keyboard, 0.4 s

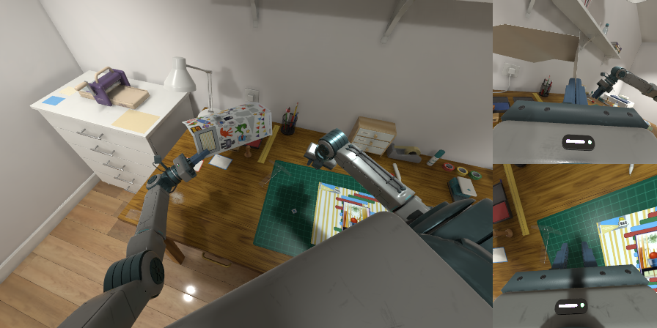R 273 667 547, 1 94 35, 87 17 -46, 26. L -152 580 537, 79 -33 52, 45 -26 -85, 0. Head -26 50. Camera 836, 0 77 64, 100 0 0

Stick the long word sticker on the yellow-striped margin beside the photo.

R> a84 r48 w7 i7 e5 j7 L> x1
